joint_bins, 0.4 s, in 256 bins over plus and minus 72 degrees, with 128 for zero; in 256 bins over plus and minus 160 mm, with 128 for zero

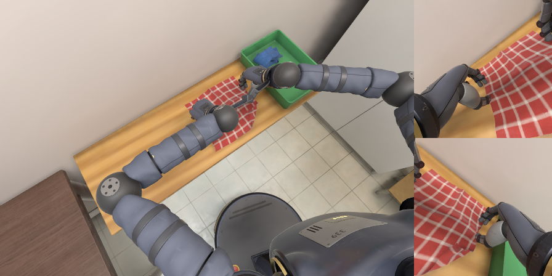R joints 75 28 -85 94 47 -66 56, 606 -48 58, 0 0 -100, 96 27 0, 29, tips 15 25 124, 24 69 125, 7 69 125, -10 40 66, -21 39 60. L joints 76 38 -88 112 40 -89 92, 543 140 58, 0 0 -100, -95 -30 0, 30, tips 15 -24 125, 24 -69 125, 7 -69 125, -10 -40 65, -21 -39 59. Torso joints 638. Base. Camera 228 238 751, 33 -10 -94, -32 -95 -1

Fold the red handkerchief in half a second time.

127 128 128 134 122 118 142 115 128 122 128 128 134 128 128 133 128 128 128 128 128 128 128 129 131 128 125 130 139 115 116 128 134 128 128 122 128 128 123 128 128 128 128 128 128 128 128 128 128 128
